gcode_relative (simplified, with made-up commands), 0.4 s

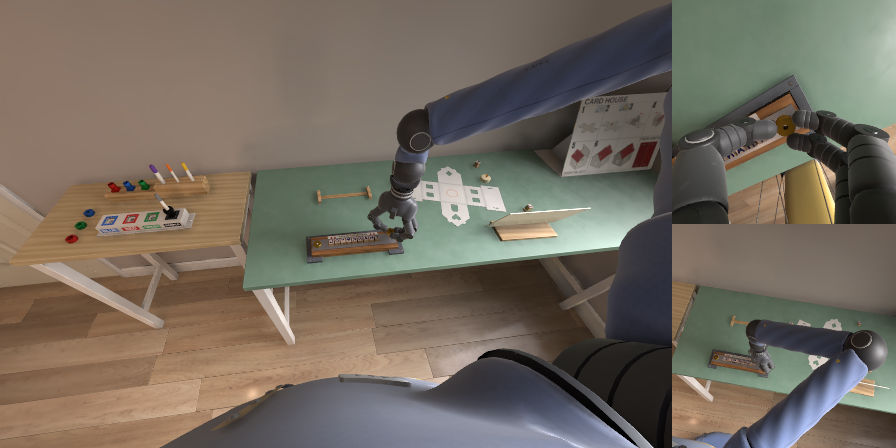R 583 -255 849, 0 1 -100, -57 -82 0, 13, tips 0 -20 158, 15 18 160, -15 14 160. Base. Camera 130 -18 1498, 62 -8 -78, -14 -99 0

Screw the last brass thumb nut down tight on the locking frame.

G91 G1 X-3.6 Y-2.5 Z-0.9 A0.2 B-0.2 C1.3 S0.0
M100 (thumb) 0.0 -1.2 1.2
